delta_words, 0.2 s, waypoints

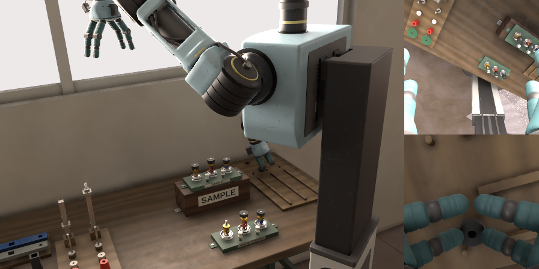R 230 736 1421, 34 94 5, 14 0 -99, 3, tips 19 -10 107, 19 10 106, -19 16 109, -19 -15 109. L -273 171 1114, 0 100 0, 60 0 80, 112, tips 19 66 131, 19 -66 131, -19 -66 131, -19 66 131. Base. Camera 777, -2 37 93, 100 5 0

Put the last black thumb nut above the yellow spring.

R left 1 up 26 tipaway 0 close 3t500502499i500497499m500491495r500509495 L near 1 tipaway 0 B500500500
